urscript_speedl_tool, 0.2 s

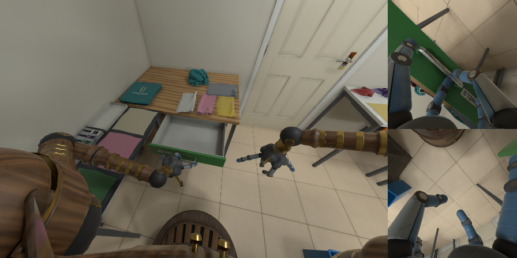R 403 703 329, 0 100 0, 18 0 98, 40, tips 0 -30 179, 146 0 157, 0 30 178, -146 0 157. L -98 784 412, 23 69 69, -15 72 -68, 6, tips 0 14 180, 116 0 177, 0 -11 178, -116 0 177. Base. Head 11 49. Camera 1485, 0 75 66, 100 0 0

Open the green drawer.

speedl(in_tool([-0.001, 0.021, 0.013, 0.03, 0.00, 0.00]), a=5) # right
rq_move(202) # right
set_thumb([0.000, 0.000, 0.000]) # right
set_index([0.000, 0.000, 0.000]) # right
set_middle([0.000, 0.000, 0.000]) # right
set_ring([0.000, 0.000, 0.000]) # right
speedl(in_tool([-0.002, -0.005, 0.020, -0.03, 0.00, 0.00]), a=5) # left
rq_move(255) # left
set_thumb([0.000, 0.000, 0.000]) # left
set_index([0.000, 0.000, 0.000]) # left
set_middle([0.000, 0.000, 0.000]) # left
set_ring([0.000, 0.000, 0.000]) # left
set_base([0.012, -0.001, 0.00])
set_head([0.00, 0.00])
